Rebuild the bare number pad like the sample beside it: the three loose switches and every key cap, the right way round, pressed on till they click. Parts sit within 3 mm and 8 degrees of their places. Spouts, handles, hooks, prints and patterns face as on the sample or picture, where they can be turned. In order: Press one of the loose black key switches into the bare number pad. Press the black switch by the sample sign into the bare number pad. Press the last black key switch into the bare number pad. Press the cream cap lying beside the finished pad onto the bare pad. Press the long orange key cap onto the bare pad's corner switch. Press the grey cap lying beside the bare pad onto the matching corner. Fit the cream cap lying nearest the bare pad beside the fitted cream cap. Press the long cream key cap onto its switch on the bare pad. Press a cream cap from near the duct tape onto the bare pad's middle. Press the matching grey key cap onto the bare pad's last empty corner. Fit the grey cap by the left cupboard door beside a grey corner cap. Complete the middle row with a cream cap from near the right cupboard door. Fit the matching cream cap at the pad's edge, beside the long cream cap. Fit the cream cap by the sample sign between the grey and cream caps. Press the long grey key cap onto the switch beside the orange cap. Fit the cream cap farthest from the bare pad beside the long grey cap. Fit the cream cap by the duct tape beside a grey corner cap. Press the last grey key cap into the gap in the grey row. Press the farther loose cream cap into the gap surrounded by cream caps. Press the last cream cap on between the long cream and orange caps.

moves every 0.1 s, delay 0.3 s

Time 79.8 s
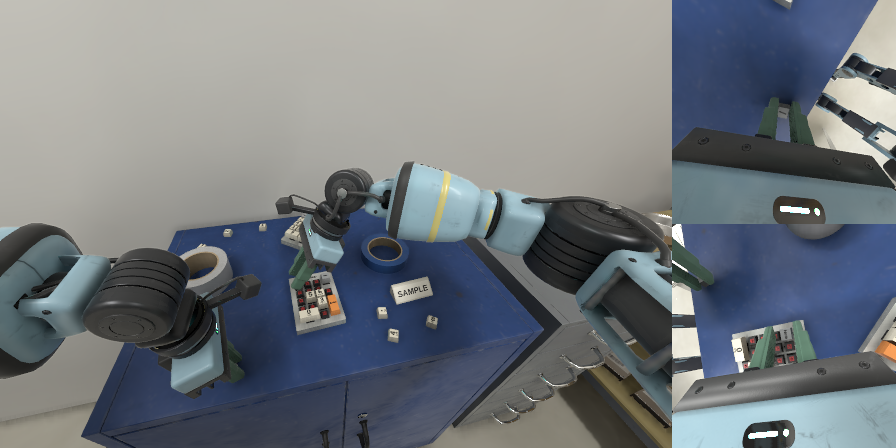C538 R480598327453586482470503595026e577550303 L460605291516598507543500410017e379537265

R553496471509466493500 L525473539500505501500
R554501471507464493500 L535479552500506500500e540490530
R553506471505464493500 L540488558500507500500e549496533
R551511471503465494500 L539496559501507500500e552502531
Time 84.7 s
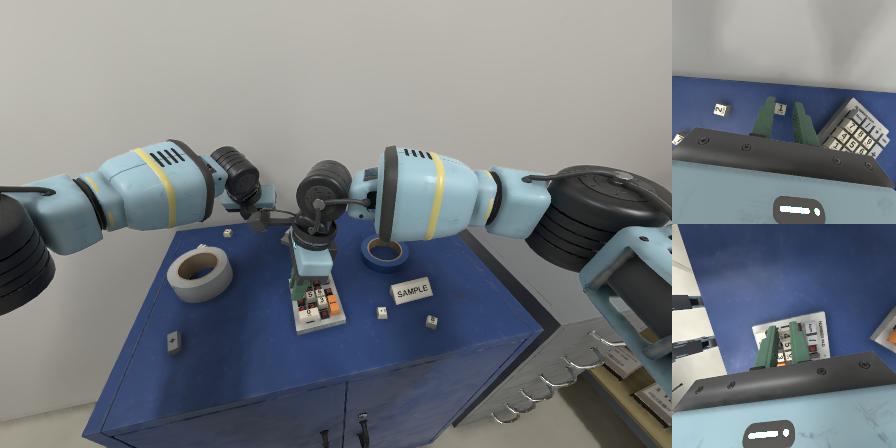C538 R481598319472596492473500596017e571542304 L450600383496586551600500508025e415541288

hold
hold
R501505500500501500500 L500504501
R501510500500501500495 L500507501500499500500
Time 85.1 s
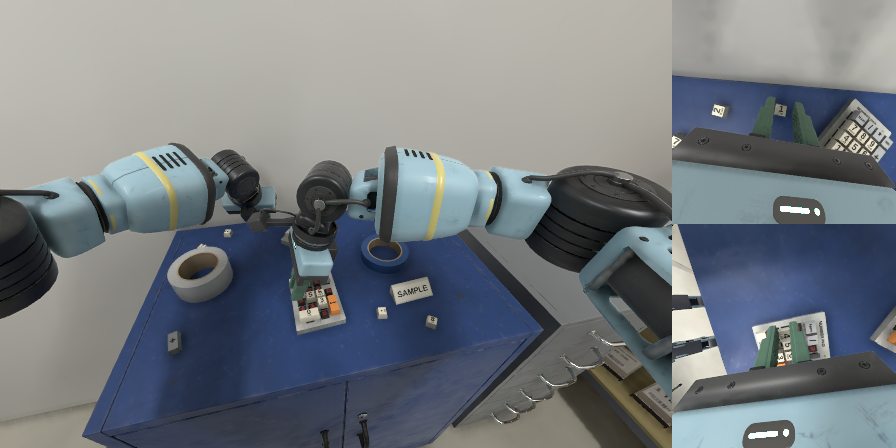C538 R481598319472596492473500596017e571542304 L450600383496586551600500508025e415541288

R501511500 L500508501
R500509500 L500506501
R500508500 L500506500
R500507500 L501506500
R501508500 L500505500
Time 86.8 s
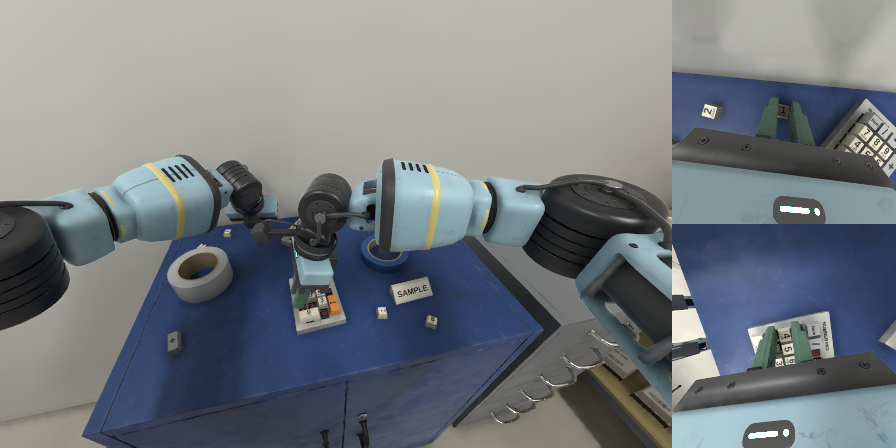C538 R481603319472596493474500597022e571545304 L450606384496586551600500509017e416544288

R502491500500499500504 L501490498
R511482499504496498500 L505479490e492482497
R524476497508492495500 L511470480500499500500
R539477495513487492500 L518468464500497500500
R550483494516482488500e532473490 L526472451500496500500e483468489
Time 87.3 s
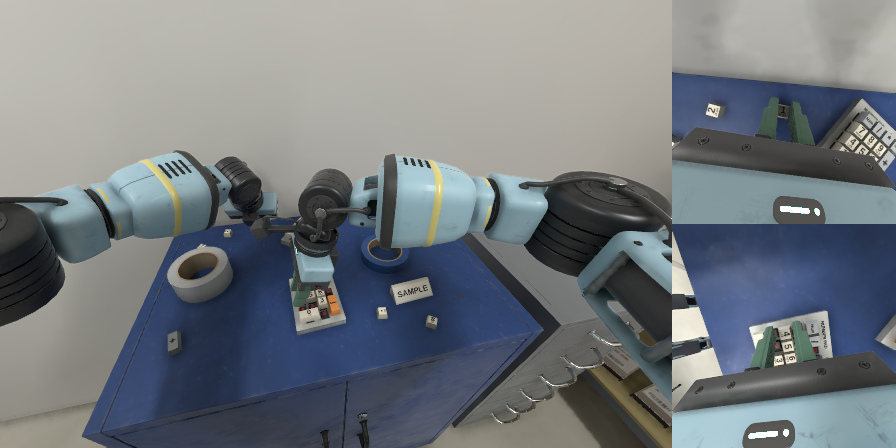C538 R483599318474596494472498596026e573542304 L451601382496586551600500509017e415541288

R557491494517480485500e534475488 L530480443499495500500e488471490
R560495494517479483500e535479486 L532487439499495500500e494475491
R561500494516478482500e534484485 L532495437499495500500e500483495
R561503494516478480500 L533497436499495500500e506486498
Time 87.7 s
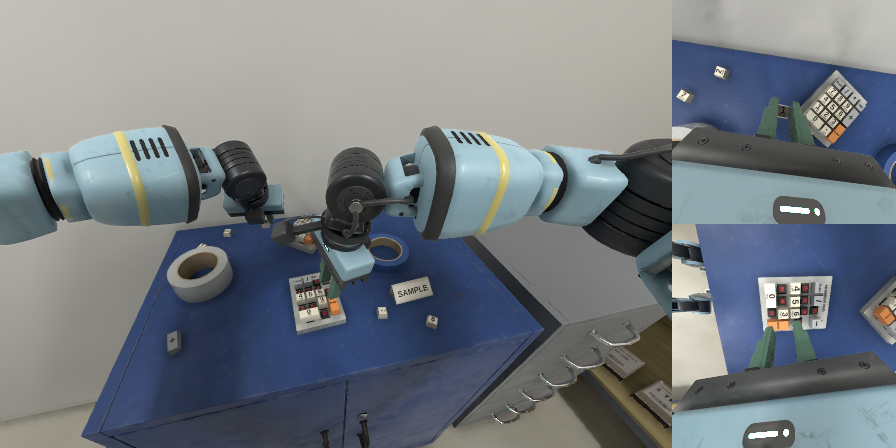C538 R503591317489599512448484584026e586531300 L461589363493585551599500514017e408528284

R560509493514479479500 L533504436499495500500e513488501
R558513494512481478500 L532508439500495500500e520490504
R549519495510484481500 L527514448499495500500e522498507
R536522497507488485500 L521519460499496499500e521505508
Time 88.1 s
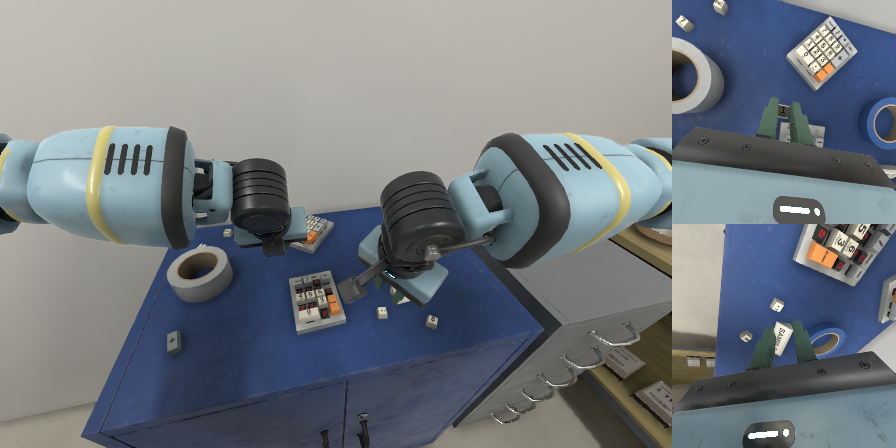C538 R529592314508594534420486558026e601526293 L475587336489585551598500521017e410520282

R520519498503494491500 L513518477e513506506
R508513499501498496500 L505512490
R502506500 L501505498
hold
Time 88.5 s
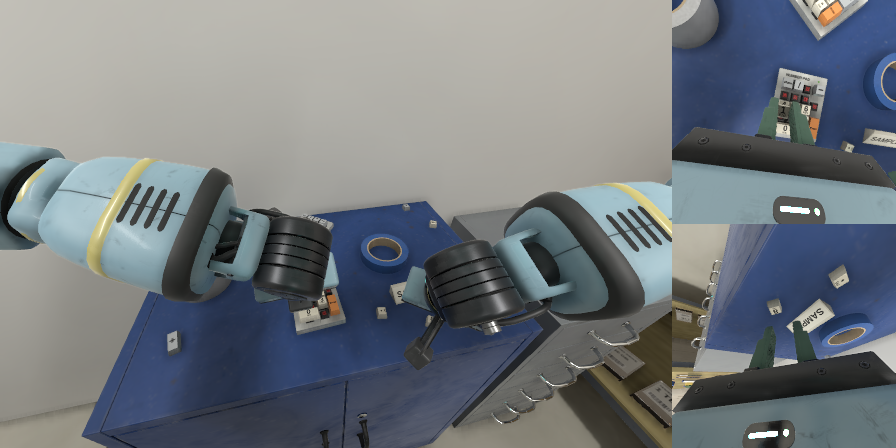C538 R545601312521586547409500541026e607529290 L484594318487586550596500526017e418521285

R500500500500500500500 L500501500
hold
L500500500
hold
hold
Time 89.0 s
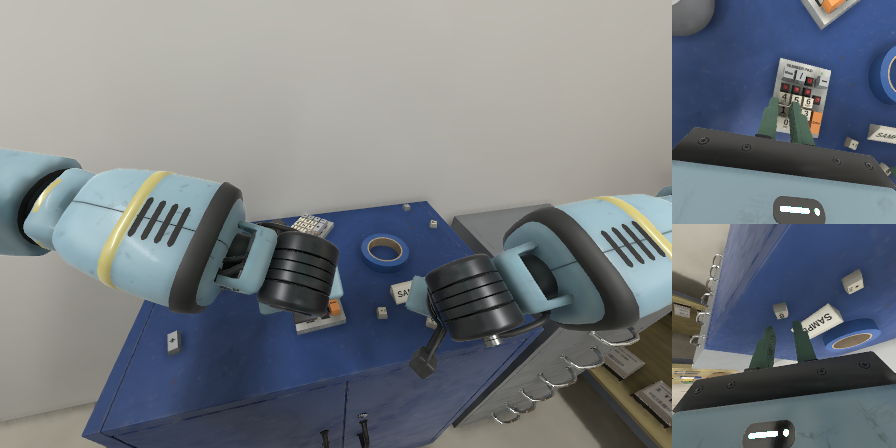C538 R546602312521586547409500541026e607529290 L484595318487586550596500526017e419522285

R500503500 L500503501
R500505501 L500507502500499501500
R500506501 L500509501
R500506500 L500508500500500500495
R500506500 L500506500
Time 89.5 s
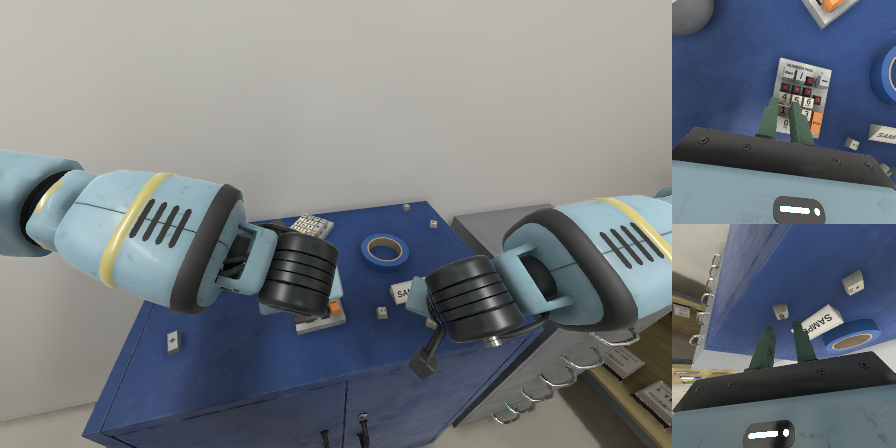C538 R546603312521586547409500541026e607530290 L484597318486586550596500527017e419523286

R499505500 L500505500
R499505500 L500506500
R500505500 L500507500
L500509500
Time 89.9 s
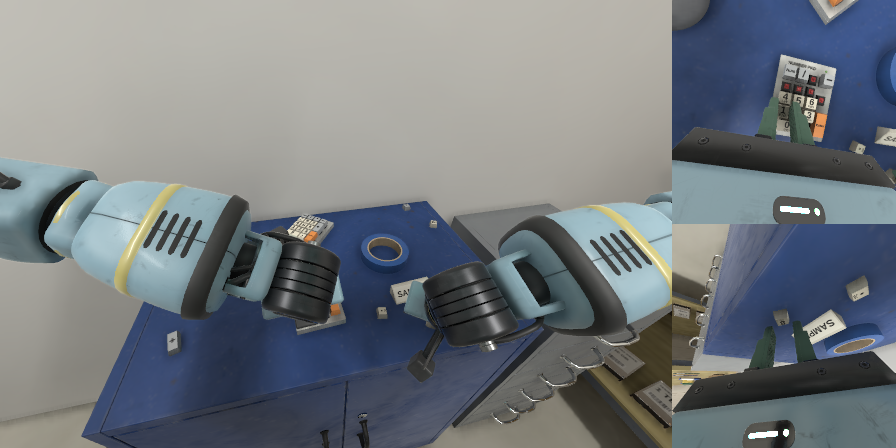C538 R546605312521586547409500541026e607532291 L484600318486586550596500527017e420525286

R500502500 L500510500
L500506500
L500502500
R500500501500500500489 L500501500499500500510
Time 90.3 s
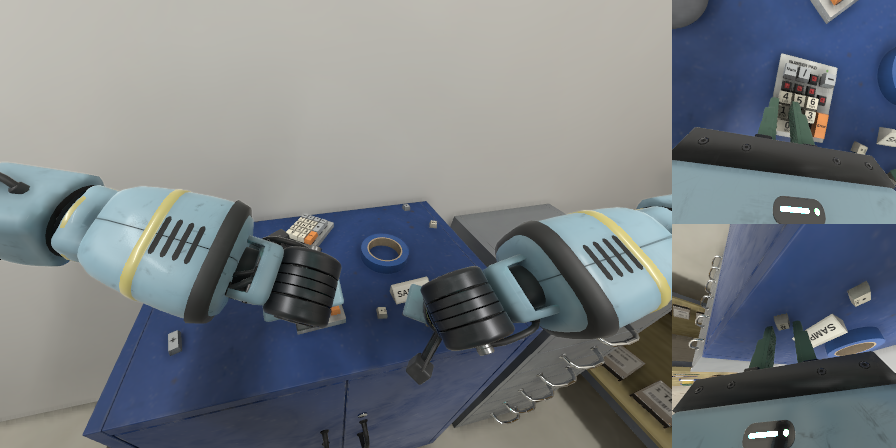C538 R546607312521586547409500541026e607533292 L484600319486585551596500527017e420526287

L500501500499500500504
hold
hold
hold
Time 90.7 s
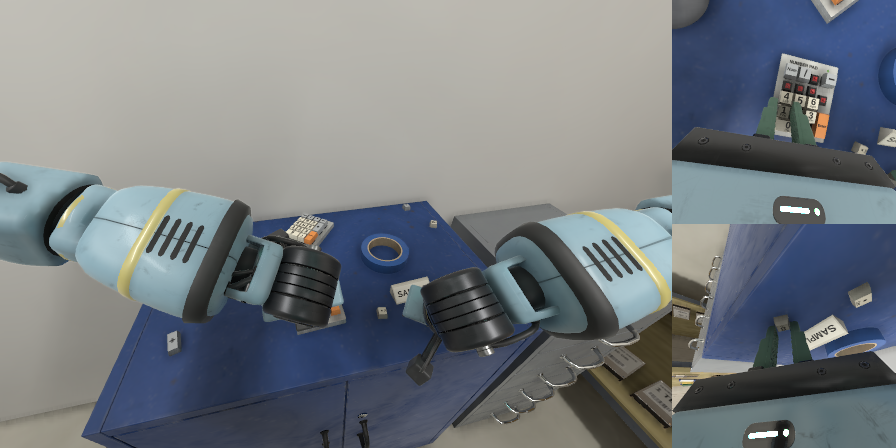C538 R546607312521586547409500541017e607533291 L484600318486586550596500527021e420525287

hold
R500496501 L499497500
R498491501500499500500 L497492500500499500505e499491497
R488480503499496500500 L488483497499498499500
R476470505499492500500 L476477494497497498500
R457469510498486500500 L457479489495495497500
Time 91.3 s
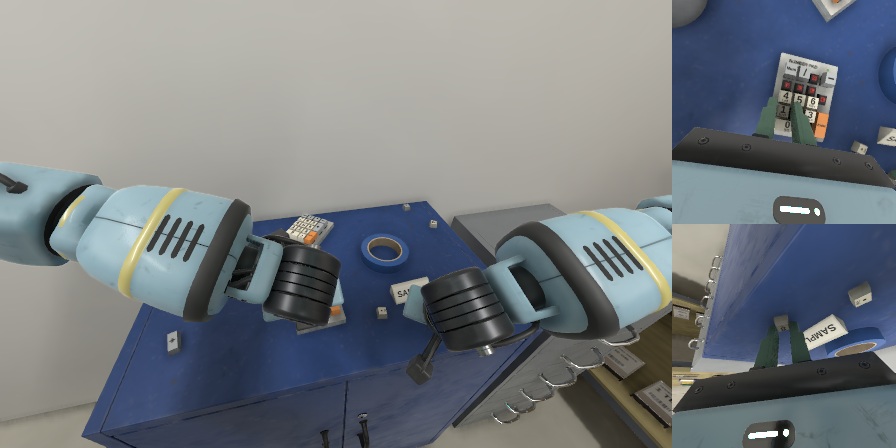C538 R546605312521586547409500541017e607532291 L484599318486586549596500527021e419524286

R441475514498481500500 L442487485493494497500
R432483517499478501500e457488515 L436494484492493497500e439500466
R431491517499477501500e456493514 L436500483492492497500e442502461
R432498517501477500500e455501513 L437506483492492497500e446511459
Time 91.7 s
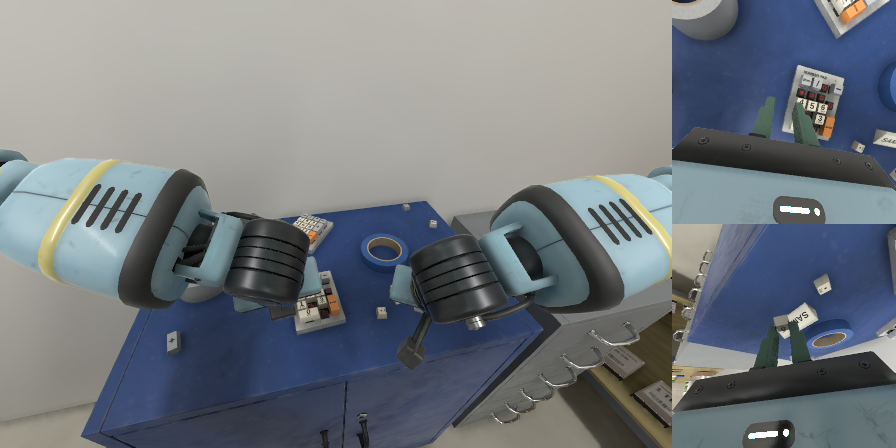C538 R528593317511587548402501522017e596525295 L467590314486589543594499534026e400520278

R434504517502478500500e456507512 L440512484492492498500e452515459
R442510515502481501500e462511509 L450519486494494498500e464518465
R455514512502485501500 L464522490496495499500e475517475
R475514507502491501500 L481518494e489512489
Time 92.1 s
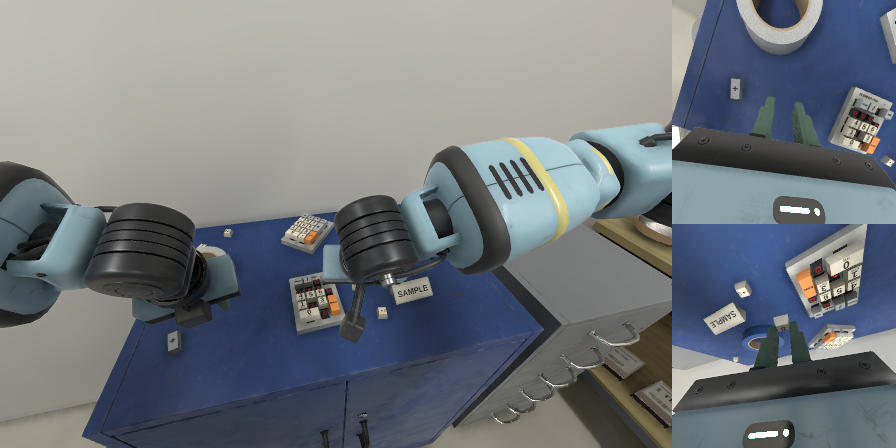C538 R502591323497587549400500492017e577524300 L442592307486594532590499543026e377524260

R491510503501496501500 L493510499e497504497
R499507501 L499505500
hold
hold
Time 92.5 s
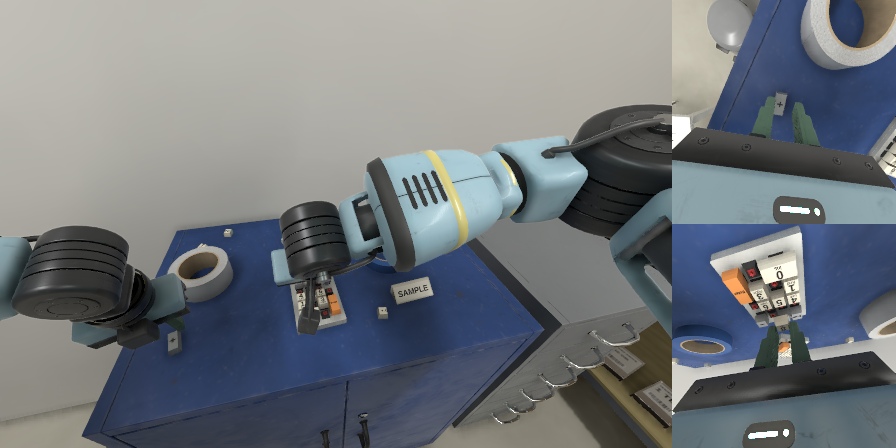C538 R486596327487586550403500474017e568528302 L429600304486596526588500548026e371529253

L500500500499500500500
hold
R501500500
hold
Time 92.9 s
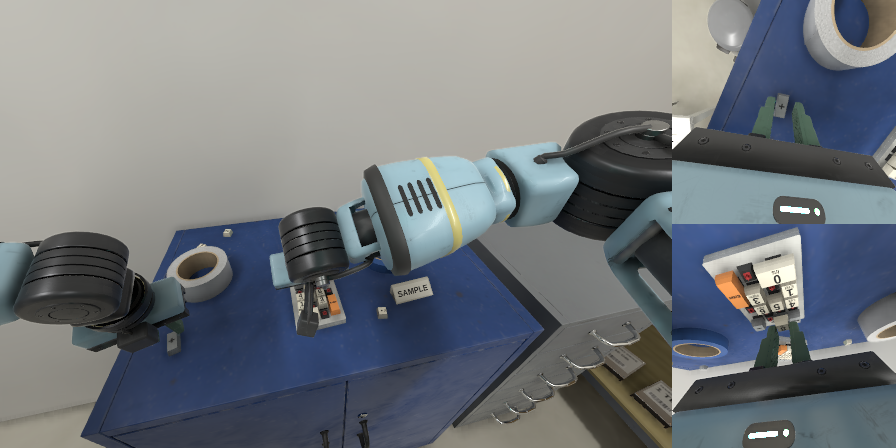C538 R486597327486586549404500473017e568528302 L429600304486595526588500548026e371529253

hold
R501503501 L499503501500499500500
R501507501500501500500 L498505502
R501509501 L499506502
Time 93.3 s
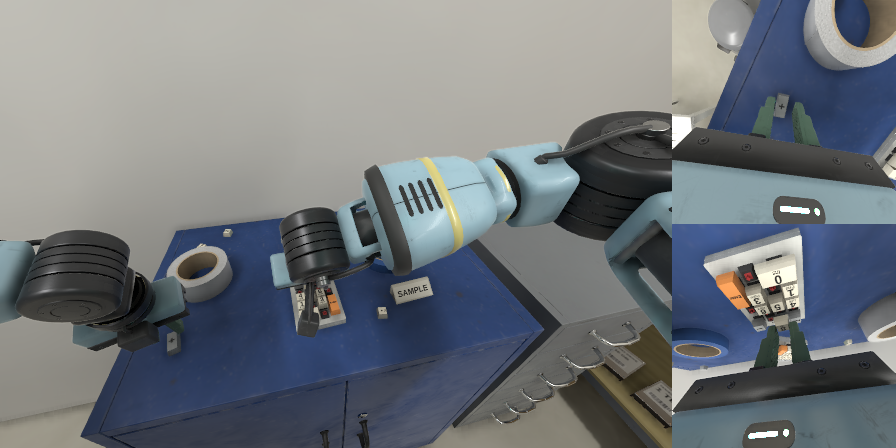C538 R486597327486586549404500473017e568528302 L429600304486596525588500548026e371529253

R500508500500500500495 L499506501
R500506500500500500500 L500506500
R500505500 L500505500
R500506500 L500505500
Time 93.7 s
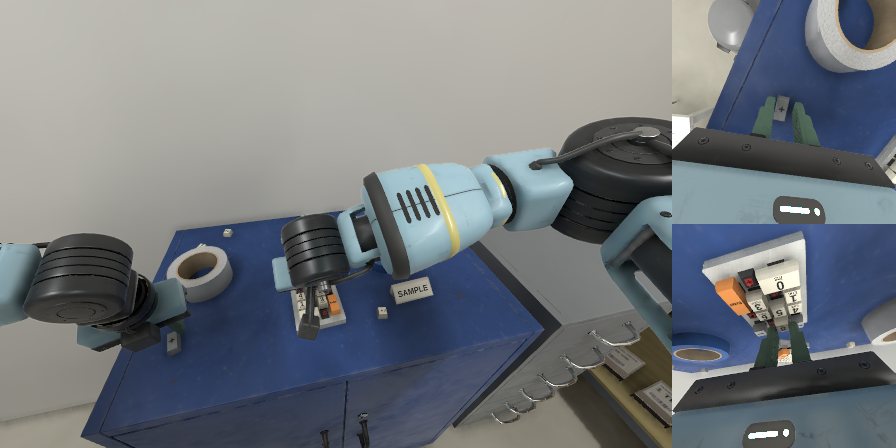C538 R486600327486586549403500474017e568530303 L428603304485596525587500549026e371530254

R501507500 L500505500
R501508500 L500503500
R501510500
R501506500 L500501501
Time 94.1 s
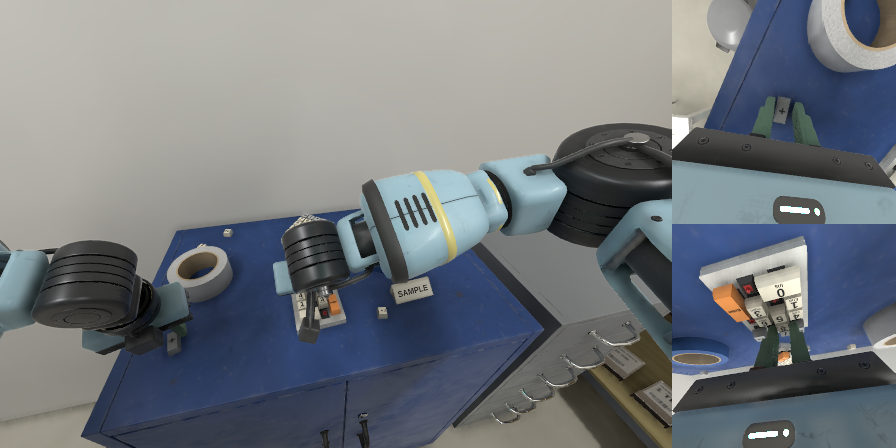C538 R486601327486585550403499474017e568531303 L428605304485596525587500549026e371531255

R501502500498500499510 L500502501500500500489
R501501500498500499504
hold
hold
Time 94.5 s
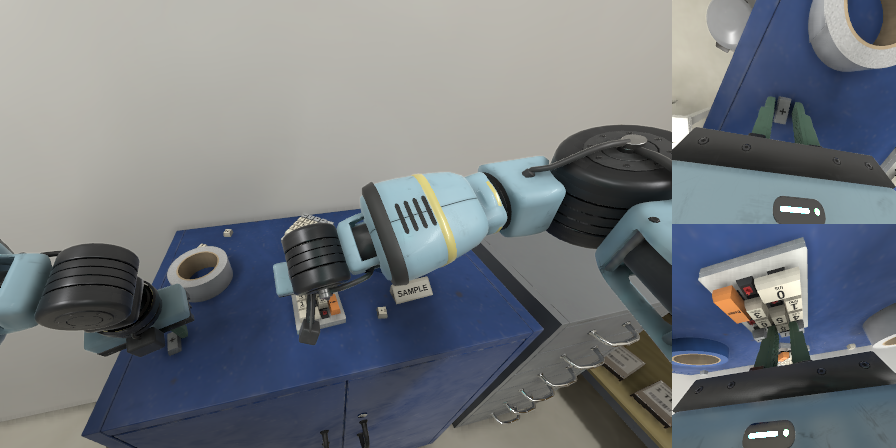C538 R486602327487586549403500474022e568531303 L428606304485596525587500549026e371532254

hold
hold
hold
hold
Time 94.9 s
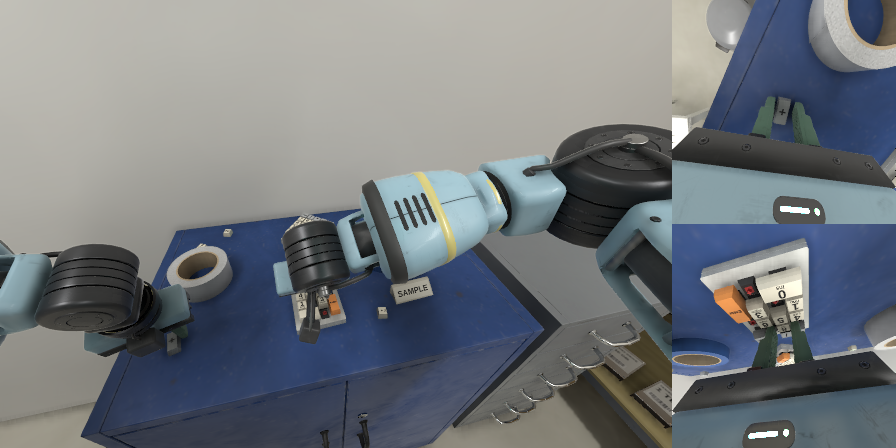C538 R486602327487586549403500474021e568531303 L428605304485596525587500549023e371532255

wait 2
R500496500 L500496500
R501491501500500500505 L502491501
R509481507500502500500 L510480504500501500500
R520474515498504500500 L520471507500502500500
R536474525496506501500 L537468514500504500500e526477524
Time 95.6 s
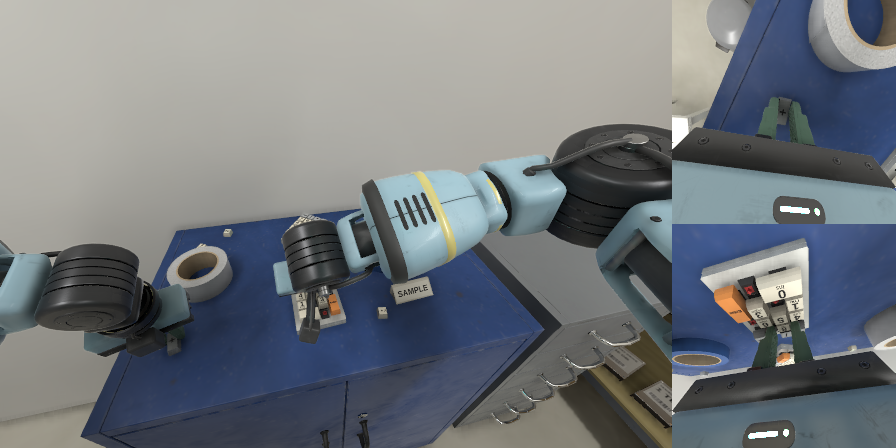C538 R486601327487586549403500474021e568530303 L428604304485596525587500549017e371531254

R548480534495507501500 L551473519500505500500e540476535
R555486540495509500500 L561480523500506500500e548483540
R557491540495510500500 L563488524500507500500e552491539
R556494540495510500500 L563494524500507500500e554494535
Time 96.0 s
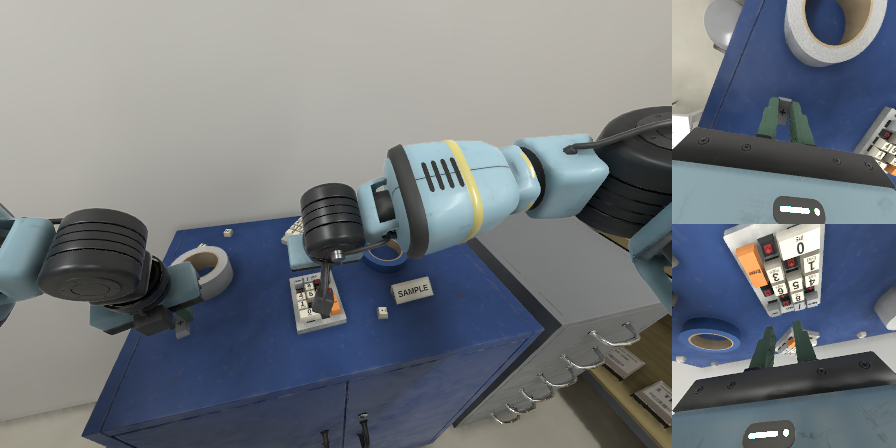C538 R498591335489588547402498481026e581526300 L440593309487596526589500545017e382522264

R556497540495509500500 L564497524501507500500e556498531
R556500540495509500500 L564502523501507500500e558502527
R557503540496510500500 L561508523500507500500e557509523
R557507540496510499500 L551514520500506500500e548513517
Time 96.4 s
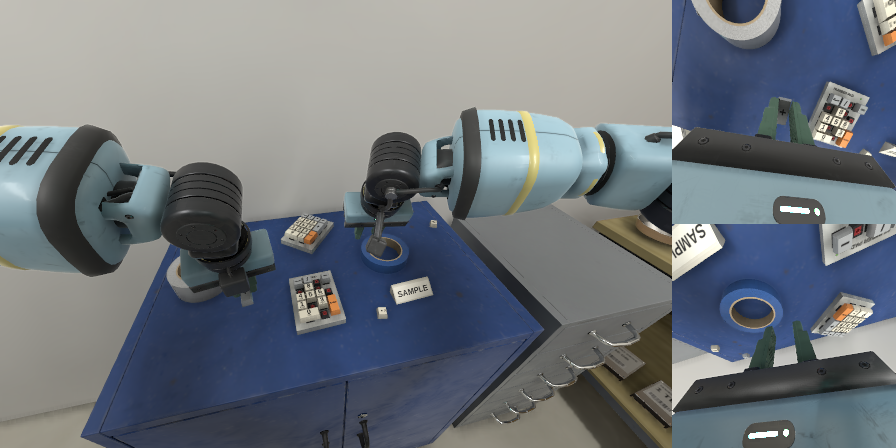C538 R522587353495591540400497495026e595527296 L468588319489596527593501536017e405519280

R555509540496510499500 L538518514501504499500e536515512
R553512539496510499500 L521515508501502499500
R550517537497509499500 L508510504
R541525530497508499500 L501507501
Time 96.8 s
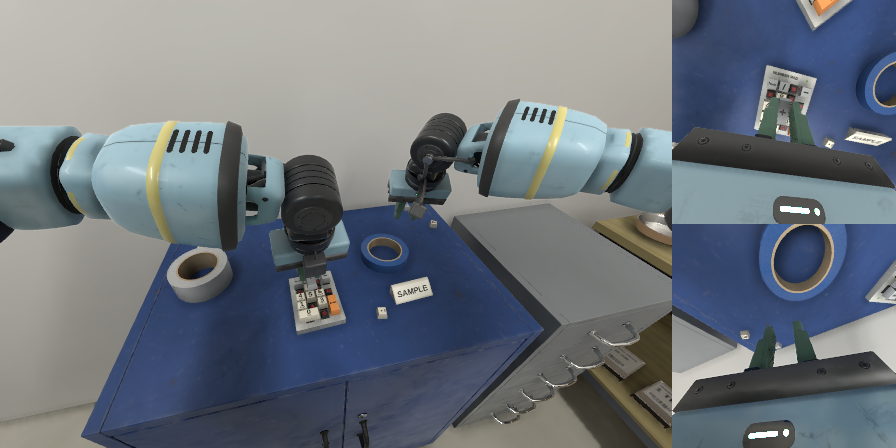C538 R546589370501594534401498510026e598531295 L492592327491596527596501528017e426524287

R529525522499506499500
R515520512500503499500
R505512504
R500505501
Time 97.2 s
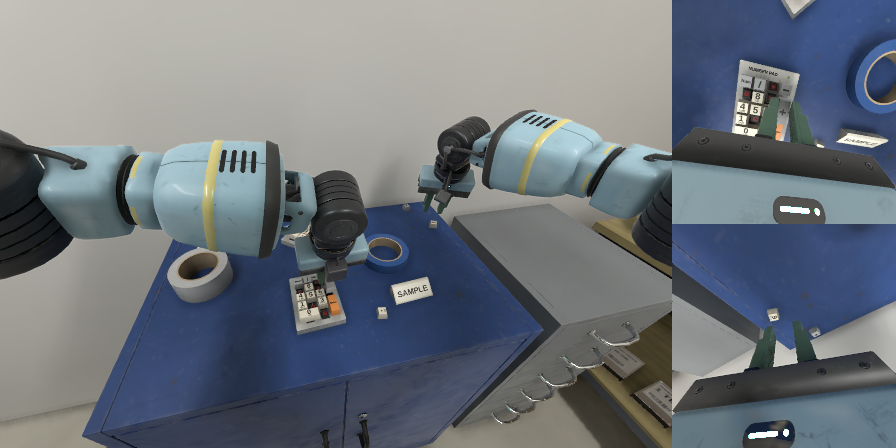C538 R566598385506596528403499523026e594539298 L496596329492596528596500527017e429527288

hold
hold
hold
hold
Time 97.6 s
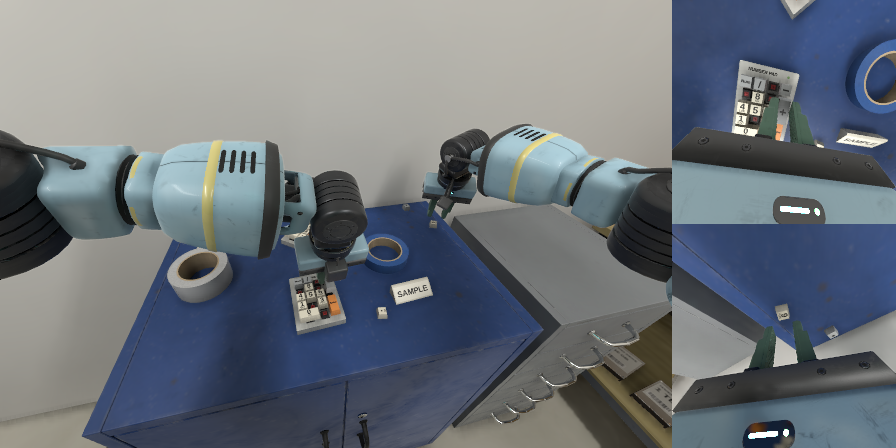C538 R569602387507596529403500524026e593541299 L496596329492596528596500527017e429527289

R499503500 L500505500
R498507501500501500500 L500510500500500500495
R499509501 L500511500
R500508500 L500509500
R500506500 L500507500
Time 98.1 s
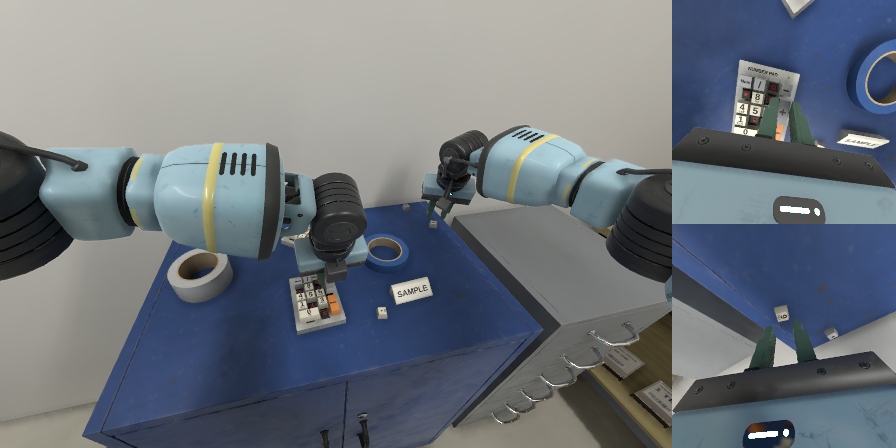C538 R568604387507596529403500525026e592542299 L496599329492596528596500527016e429528289

R500505500 L500507500
R500504500 L500508500
R500504501 L500509500
L500505500499500499500
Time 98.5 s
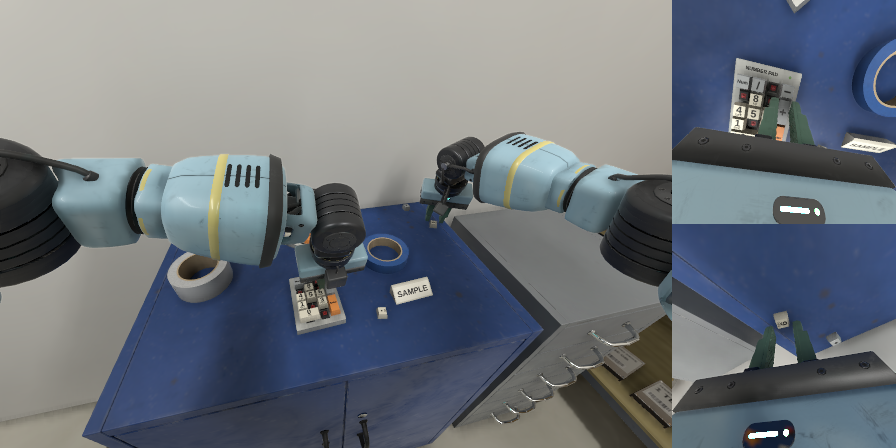C538 R568607387507596529403500525026e592544300 L496601329492596528596500527016e429529289

L500502500
R500501500500500500489 L500501500499500500510
R500500500 L500501500500500500505
hold
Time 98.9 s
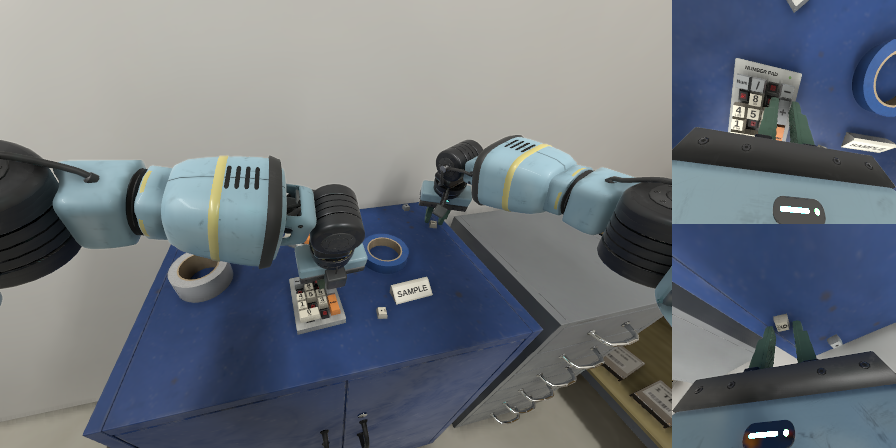C538 R568608387507596529403500525025e592544300 L496601329493596528596499527016e429530289

hold
hold
hold
R500497500 L500496500
R499491499 L498491500500500500504
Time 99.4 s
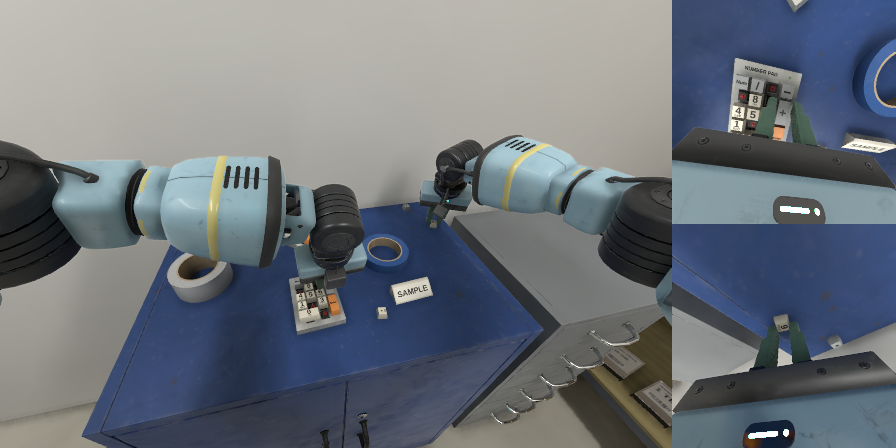C538 R568608387507596529403500525017e592544300 L496601329493596528596499526021e429530289

R492479494499503500500 L490480504499502500500e491487496
R484470487499506500500 L478472510499504500500
R470468477499511501500 L461473518498507500500
R459473467498516501500 L447480523497510501500
R452478462498519501500 L439486527497511501500
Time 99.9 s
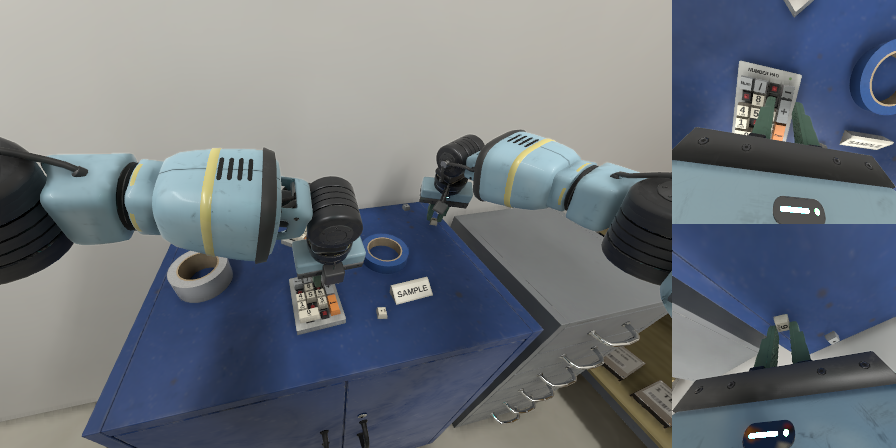C538 R566602385508596528404500528017e592539299 L493595330494596527597500524025e424526287

R449484461498520501500e485481502 L437491528497512501500e461502486
R449489460498521501500e480483503 L437496528497512501500
R449492459498521501500e474487505 L437499528497512500500
R448495459499521500500 L437504528498512500500
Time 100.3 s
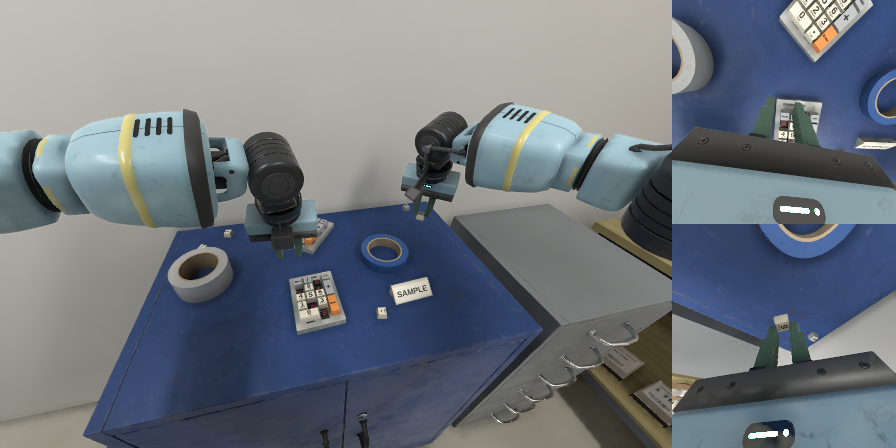C538 R546590369514596523415499553017e590530299 L467586342497597524600501507025e407526282

R447499459499521500500 L437508528498513501500
R447502459499521500500 L438514528498512501500
R449504460500521499500 L443518526498511500500
R449508460501521499500 L454525521499509500500
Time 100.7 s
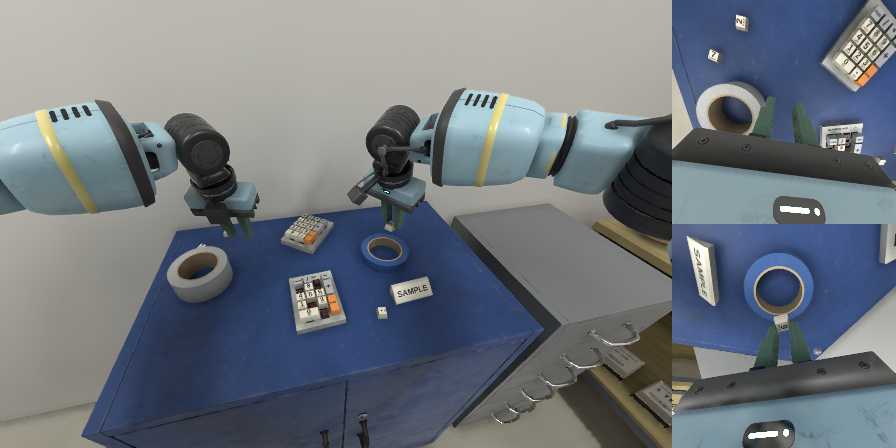C538 R526587353519597517433500574017e577526301 L443587352501598520600501492025e396531278

R451512461501520499500e456501500 L468527515499507500500e504516504
R460517468500516499500 L484521508500504501500e504509504
R471520476500512499500 L495512503
R484517486500507499500 L500505500
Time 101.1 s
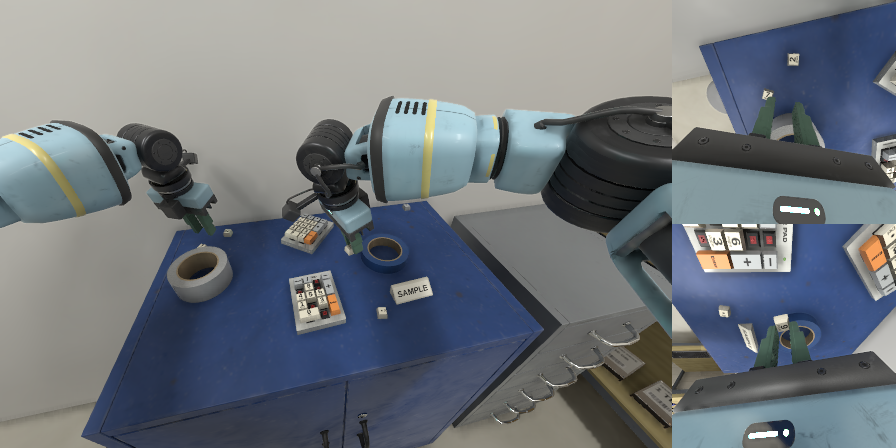C538 R501590334526596511462500593017e559525302 L419597363505599516597499476025e396539279

R493510495500503500500 L500501500500500500500
R499505500
hold
L501500500
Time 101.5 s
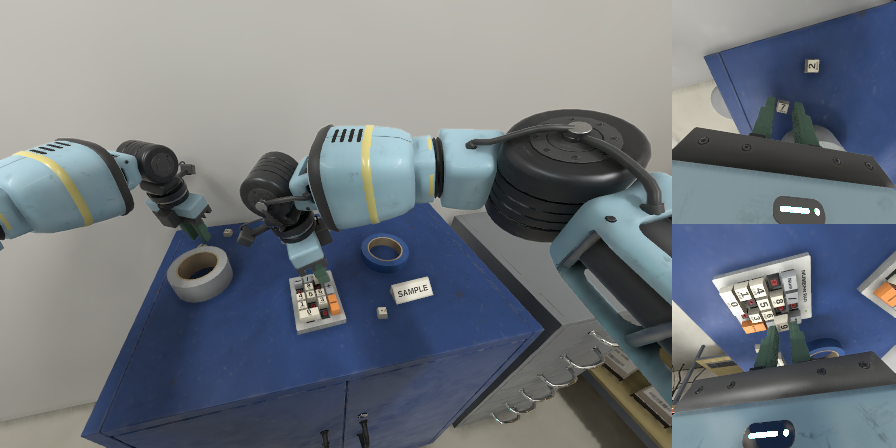C538 R493597327529596507473500596017e550529301 L417600363504598517597500475025e396541279

hold
hold
R501504501501500499500 L501506500500501500500
R501507501 L501511499
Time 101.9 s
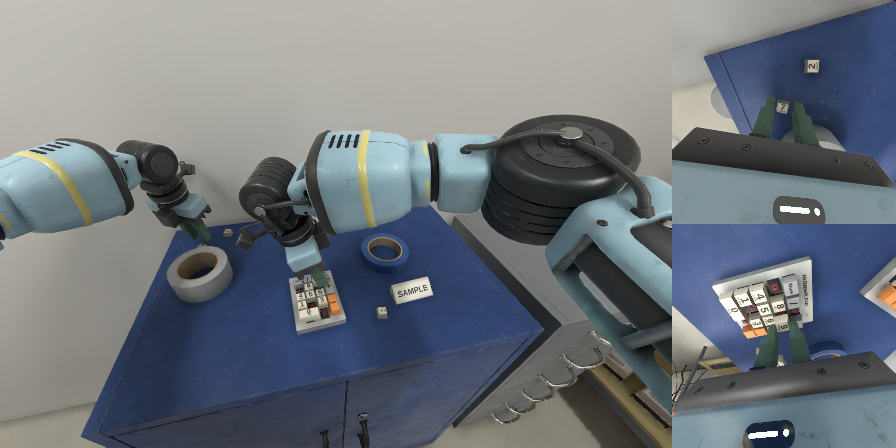C538 R493597327528596507474500596017e550529301 L418600364504598517597500474025e396541279

R501507500 L501512499500501500500
R500504500 L500509500
R500503500 L500506500
L500503500
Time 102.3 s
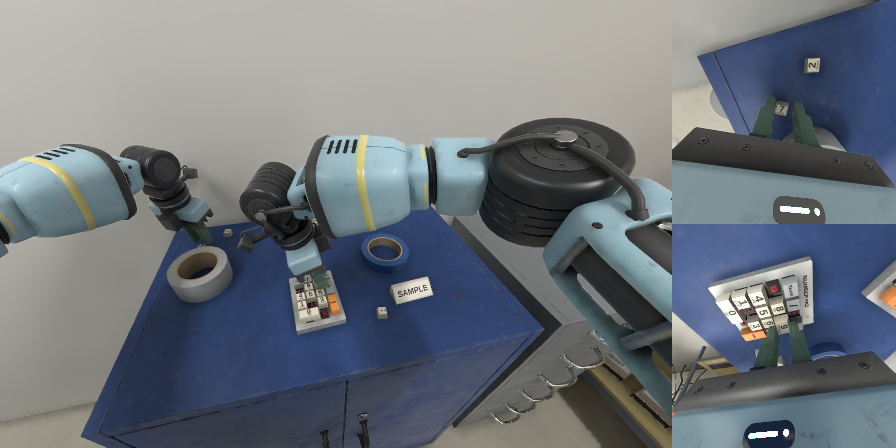C538 R493600327529595508474500596017e550530302 L418604363505598517596500473025e396542279

hold
R500500500500501500503 L500501500500500500489
hold
hold
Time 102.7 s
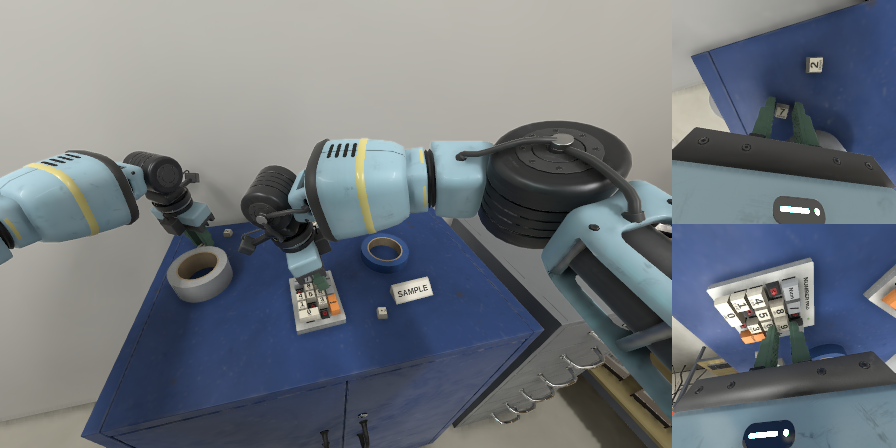C538 R493600327529595508474500596017e550530302 L418606363505598517596500473025e396543280

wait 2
R500498500
R500496500500499500480
R500496500
hold
